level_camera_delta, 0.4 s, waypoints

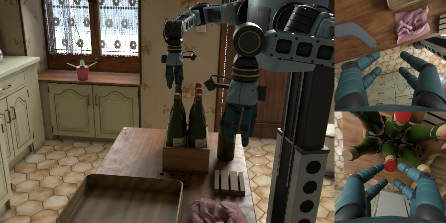R 32 390 1405, 0 100 0, 18 -1 -98, 25, tips 18 -20 131, 19 22 131, -19 13 129, -19 -13 129. L 174 331 760, 0 100 0, 40 0 92, 38, tips 19 27 131, 19 -27 131, -19 -27 131, -19 26 131. Base. Camera 724, 0 34 94, 100 -1 0

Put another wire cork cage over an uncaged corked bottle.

R501507500500500500501t500499500i500501500m500501500r500500500 L500500500500500500501t500500500i500499500m500500500r500500500 B500500500
